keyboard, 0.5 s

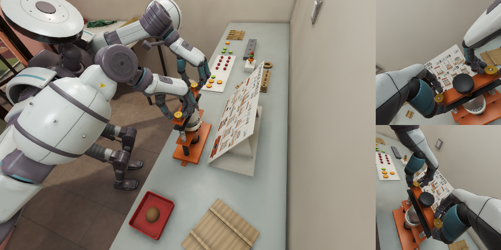R -83 418 434, 0 100 0, 97 0 24, 26, tips 22 34 153, 34 81 155, 9 80 155. L -23 419 594, 0 100 -1, -95 1 30, 25, tips 21 -35 154, 34 -81 155, 9 -79 155. Base. Camera 697, -8 74 66, 99 11 0

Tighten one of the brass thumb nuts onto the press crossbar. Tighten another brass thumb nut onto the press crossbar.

R> x21 thumb 2 18 -6 index -1 -8 -3 middle -1 -9 -4 L> x19 thumb 2 -21 -7 index -1 10 -4 middle 0 9 -4
